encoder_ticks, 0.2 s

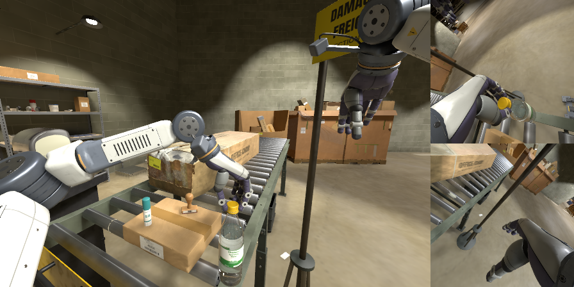R joints 128 6 -74 41 -101 101 -146, 622 -63 397, 0 0 -100, 100 0 0, 96, tips 15 -12 123, 21 106 124, 4 106 125, -13 107 122, -28 104 102. L joints 131 55 -101 103 121 -70 -3, 487 175 215, -1 0 -100, -60 80 0, 23, tips 17 -28 124, 21 -65 126, 4 -66 125, -12 -60 122, -28 -61 109. Torso joints 569. Base. Camera 133 42 437, 88 45 -18, 46 -89 0
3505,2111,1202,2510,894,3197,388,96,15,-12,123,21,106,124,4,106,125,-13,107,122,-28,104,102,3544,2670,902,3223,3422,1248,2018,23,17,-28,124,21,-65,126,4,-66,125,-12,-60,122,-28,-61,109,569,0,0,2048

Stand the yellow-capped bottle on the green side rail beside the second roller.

3505,2113,1203,2514,894,3198,390,96,15,-12,123,21,106,124,4,106,125,-13,107,122,-28,104,102,3540,2674,902,3230,3419,1252,2019,9,18,-50,117,20,-50,121,5,-59,122,-12,-60,122,-28,-61,109,569,0,0,2048
